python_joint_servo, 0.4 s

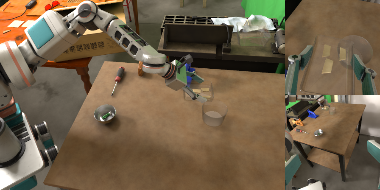R joints 104 39 -22 125 -99 101 -11, 388 -96 1274, 23 86 -46, 97 -24 5, 144. L joints -9 118 -3 78 -122 58 49, 588 878 961, 32 66 -68, 80 -57 -18, 89. Torso joints 179. Camera 1114 321 1712, -62 33 -71, 54 84 -8
right.servo_j([1.821, 0.686, -0.379, 2.176, -1.731, 1.763, -0.188])
right.gripper.move(0.144)
left.servo_j([-0.160, 2.064, -0.047, 1.365, -2.127, 1.008, 0.856])
left.gripper.move(0.089)
torso.move(0.179)

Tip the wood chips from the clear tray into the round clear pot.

left.servo_j([-0.248, 2.110, 0.004, 1.240, -1.944, 1.031, 0.522])
left.gripper.move(0.085)
